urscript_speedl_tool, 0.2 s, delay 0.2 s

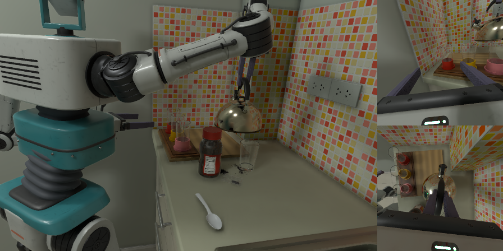R 218 132 961, -1 97 25, 100 0 2, 21. L -188 338 1064, 76 13 63, 64 1 -77, 128. Base. Camera 437, 2 32 95, 100 -5 0

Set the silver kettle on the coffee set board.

speedl(in_tool([0.051, -0.029, 0.050, 0.15, -0.03, -0.67]), a=5) # right
rq_move(254) # right
speedl(in_tool([0.000, 0.000, 0.000, 0.00, 0.00, 0.00]), a=5) # left
rq_move(0) # left
set_base([0.000, 0.000, 0.00])
